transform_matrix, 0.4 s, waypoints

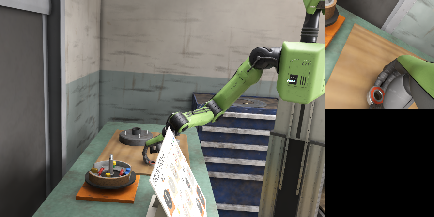R 432 -478 845, 0 0 -100, 24 -97 0, 32, tips 16 24 124, 24 71 125, 6 70 125, -10 41 60. Base. Camera 1452 288 1380, -79 -57 -22, -59 80 6
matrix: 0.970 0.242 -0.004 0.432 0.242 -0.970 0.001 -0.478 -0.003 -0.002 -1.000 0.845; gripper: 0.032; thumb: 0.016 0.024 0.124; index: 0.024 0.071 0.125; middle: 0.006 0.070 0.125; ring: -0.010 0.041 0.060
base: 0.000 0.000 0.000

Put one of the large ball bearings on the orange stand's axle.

matrix: 0.977 0.213 -0.002 0.432 0.213 -0.977 -0.008 -0.479 -0.003 0.007 -1.000 0.859; gripper: 0.017; thumb: 0.016 0.037 0.121; index: 0.023 0.064 0.124; middle: 0.006 0.063 0.122; ring: -0.010 0.042 0.056
